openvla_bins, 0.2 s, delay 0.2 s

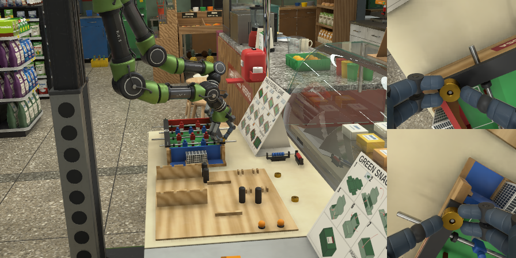R 122 49 2022, 3 95 31, -79 21 -57, 18, tips 0 -18 129, 12 16 131, -12 17 131. L 92 -59 2362, 4 95 30, -43 29 -85, 18, tips 0 18 129, 12 -17 130, -12 -16 130. Base. Camera 1559, -4 -95 -31

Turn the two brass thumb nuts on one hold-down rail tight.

127 128 129 125 71 110 47 128 128 128 128 129 128 128 128 128 128 128 128 126 70 109 47 128 128 128 128 128 128 128 127 128 128 128 128
